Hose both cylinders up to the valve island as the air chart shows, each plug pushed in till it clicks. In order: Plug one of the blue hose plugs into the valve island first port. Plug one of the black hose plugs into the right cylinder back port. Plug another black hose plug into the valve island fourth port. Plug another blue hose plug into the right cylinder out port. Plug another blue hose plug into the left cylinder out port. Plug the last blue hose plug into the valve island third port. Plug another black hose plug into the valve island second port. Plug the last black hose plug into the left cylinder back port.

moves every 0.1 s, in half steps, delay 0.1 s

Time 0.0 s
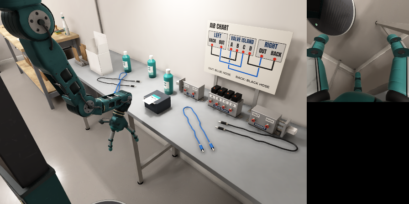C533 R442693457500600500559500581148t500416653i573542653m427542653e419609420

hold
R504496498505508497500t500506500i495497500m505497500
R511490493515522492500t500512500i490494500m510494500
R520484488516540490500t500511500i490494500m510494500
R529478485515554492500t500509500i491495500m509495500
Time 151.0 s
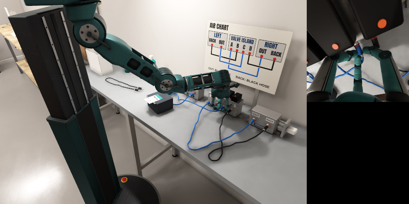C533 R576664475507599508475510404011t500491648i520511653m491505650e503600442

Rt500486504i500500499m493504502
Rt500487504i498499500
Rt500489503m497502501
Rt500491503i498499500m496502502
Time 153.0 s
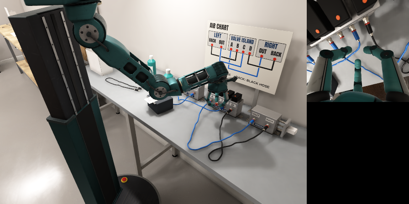C533 R569652473507600507468509406028t500477652i518511653m480511653e494609442

R439502574498546506500t500505500i496498500m505497500
R436508577498544506500t500507497i489493495m509495495
R441516572499538504500t500502500i497499500m502499500
R453532561499524502500t500507497i490494495m509495495
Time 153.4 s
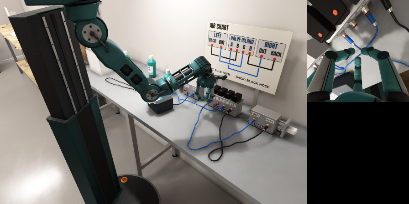C533 R558653486505600504444506418015t500484652i513508652m487508652e485614447

R465548546499510502500t500512494i484491490m516491491
R480558525t500498501i503502501m497501502
R487558509
R483550489t500494503
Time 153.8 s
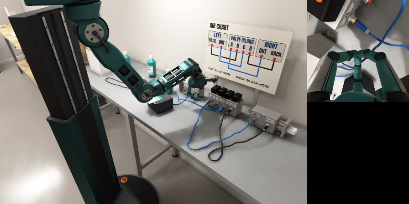C533 R550662496504600503435505424000t500491649i506504649m493504649e479616451

R474538476
R463526464
R458516460
R454510457m498501500
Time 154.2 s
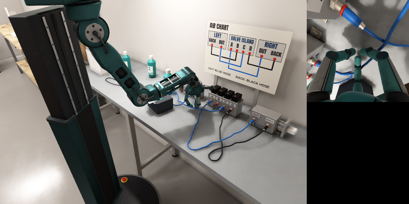C533 R545670492504600503435505424013t500485652i513507652m488507652e472620447

R455508455
R453508453
R450506450i500500501m498501501
R446506449499498502500
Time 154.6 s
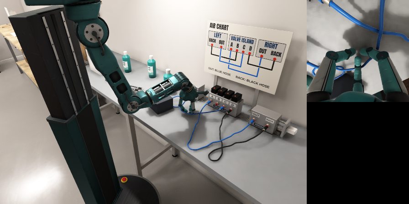C533 R535672482505600504435506424013t500485652i513508652m488507652e459625439

R447504447
R447502447
R449502447i501501500
R447506447499502502500i503502501
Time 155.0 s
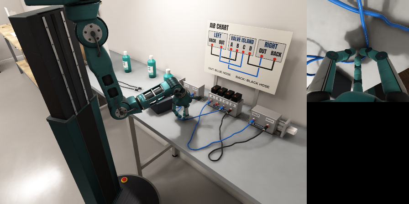C533 R525672471505600504436506423010t500485652i511506652m490506651e448627434

R446502449m495503502
R459482463m498501501
R481458480499502502500t500498500i504502500m498501500
R498442499t500493499i507504500m494503500
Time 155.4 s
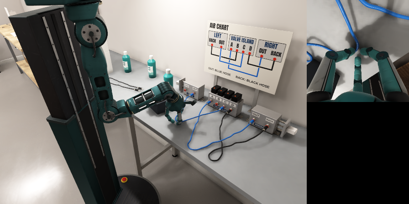C533 R517671463505600504436506424017t500482653i514508653m485509653e440627431

R511432514t500489499i509505500m492504500
R515420525t500492500m493504500
R514414531i504502500
R510426530
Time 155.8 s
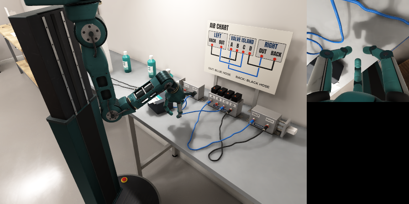C533 R518657464504600504435505424034t500473652i521512653m479512653e445627433

R506446523t500501500
R503472511
hold
hold
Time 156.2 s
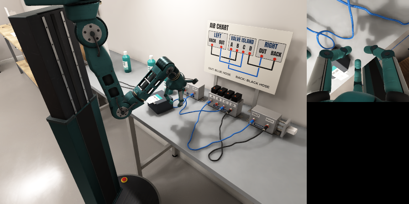C533 R519645469504600503435505424036t500474653i523513653m477513653e454626436

hold
B498500498
B491500491
B481500480
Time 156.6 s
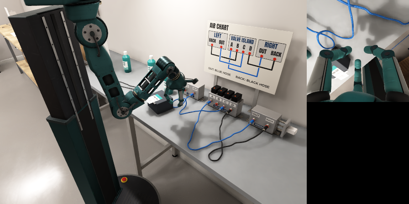C533 R519645469504600503435505424036t500474653i523513653m477513653e454626436

R496498501 B470501469
R494496500 B460501459
R494496501500502498500 B452502451
R496498501 B444503444
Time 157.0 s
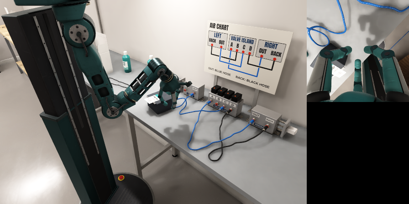C533 R507645464504600503426505433036t500474653i523513653m477513653e438626439

B439503437
B434504433
B431505429
B429505428
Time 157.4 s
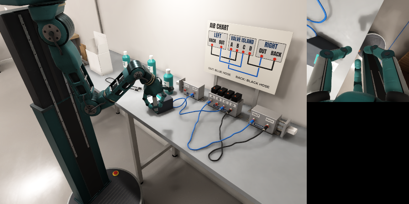C533 R489645459505600503416505447036t500474653i523513653m477513653e420626445

B429505429
R500500500 B431504430
B434504434
B439504438
